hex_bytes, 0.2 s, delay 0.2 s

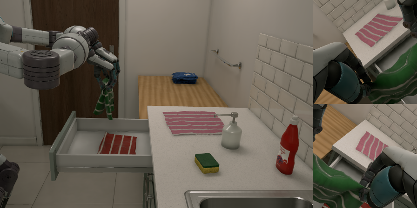R -241 422 1440, 2 100 0, 99 -2 12, 2, tips 22 48 151, 30 69 153, 6 72 153. L -248 421 1630, 3 100 -1, -99 3 12, 0, tips 22 -49 152, 30 -70 154, 6 -70 153. Base. Camera 1503, 2 33 94, 100 -5 0

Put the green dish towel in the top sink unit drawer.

800800800800800800FFF800800800800800800800800800800800800800800800FFF80080080080080080080080080079D6B47FB
